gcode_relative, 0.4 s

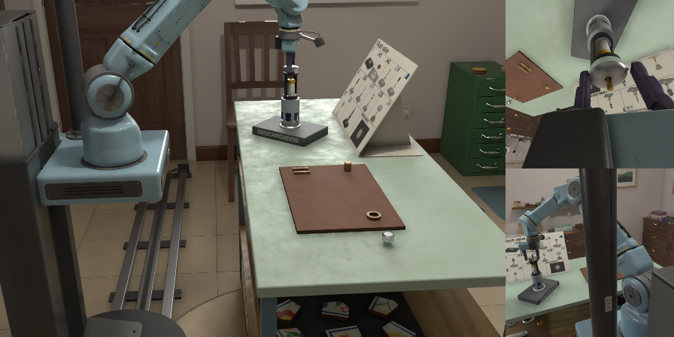R 548 322 222, 0 0 -100, 26 97 0, 54. Base. Camera 328 -1369 612, 6 92 -39, 100 -7 -1

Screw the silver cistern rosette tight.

G91 G1 X0.0 Y0.0 Z0.0 A0.0 B0.0 C-0.5 S46.5
